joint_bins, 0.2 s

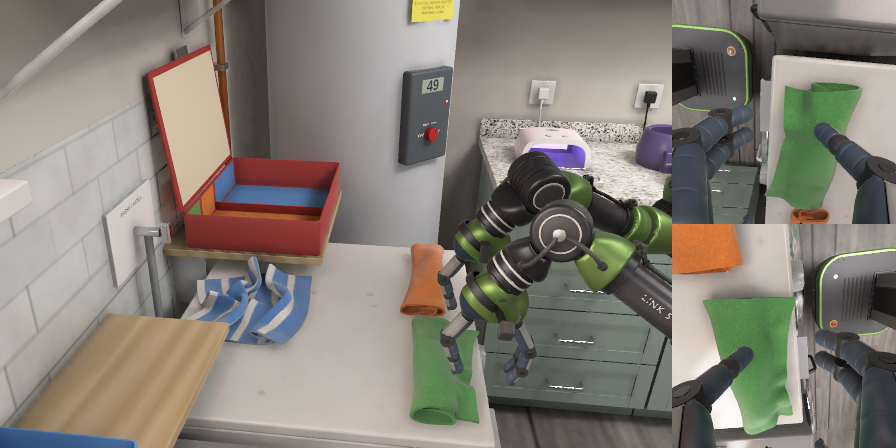R joints -24 -7 125 -16 -81 -157, 435 -93 87, 0 0 -100, -100 2 0, 57, tips 0 -38 146, 12 36 147, -12 36 147. L joints -27 -6 124 -17 -81 -157, 438 77 87, 0 0 -100, 100 -1 0, 57, tips 0 37 146, 12 -36 147, -12 -36 147. Torso joints 670. Base. Camera 575 778 628, 10 -90 -42, -99 -12 1

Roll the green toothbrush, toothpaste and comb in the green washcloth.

125 138 116 126 129 131 127 128 127 128 128 129 128 128 129 128 127 138 117 127 129 130 127 128 129 128 128 127 128 128 127 128 128 128 128 128
